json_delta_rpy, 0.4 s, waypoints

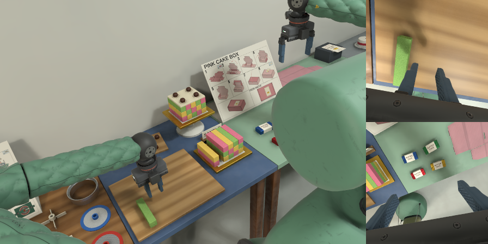R 790 -462 1144, 1 1 -100, 0 -100 -1, 110. L 645 204 862, 1 -1 -100, 18 -98 1, 34. Camera -81 269 1642, 79 -22 -58, -35 -93 -12

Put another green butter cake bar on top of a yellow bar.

{"right": {"position": {"x": 0.2, "y": -0.7, "z": -0.8}, "rotation": {"roll": -0.1, "pitch": 0.1, "yaw": 0.0}}, "left": {"position": {"x": -25.1, "y": 50.5, "z": -19.9}, "rotation": {"roll": 0.1, "pitch": 0.3, "yaw": 0.1}}}
